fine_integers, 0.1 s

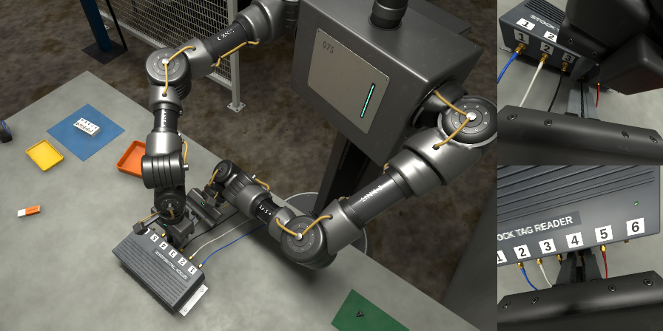R 613 -49 895, 17 6 -98, 28 -96 -1, 15. L 584 -56 898, 87 12 -48, 27 -93 26, 2. Base. Camera 668 384 1786, -34 -48 -81, -82 57 0
61268,-4868,89547,-30591,-4301,-2786,1461,58441,-5619,89765,25713,5690,15529,152,0,0,0

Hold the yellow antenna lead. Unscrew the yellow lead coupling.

61317,-5288,89700,-26326,-3133,-1559,1460,58472,-5626,89730,25734,5701,15546,25,-2,0,5
